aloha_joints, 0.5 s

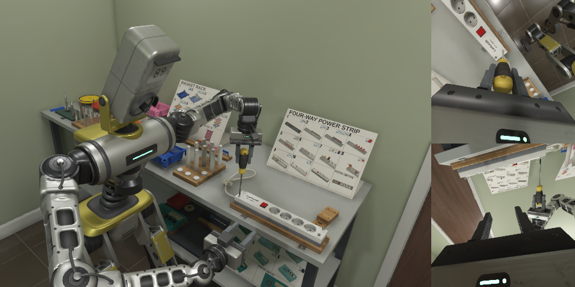R joints 70 29 -97 93 15 27 -128, 426 105 146, 1 100 0, -100 1 -1, 50. L joints 68 96 -44 135 109 -105 -11, 256 348 220, 0 0 -100, -80 -61 0, 33. Torso joints 374. Base. Camera 774 -537 793, -53 72 -45, 79 61 5
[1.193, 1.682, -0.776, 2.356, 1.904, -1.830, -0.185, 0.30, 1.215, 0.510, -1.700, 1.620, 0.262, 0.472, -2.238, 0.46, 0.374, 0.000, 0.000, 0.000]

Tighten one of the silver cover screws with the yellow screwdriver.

[1.169, 1.696, -0.784, 2.366, 1.887, -1.800, -0.008, 0.21, 1.215, 0.509, -1.700, 1.619, 0.263, 0.472, -2.237, 0.46, 0.374, 0.000, 0.000, 0.000]
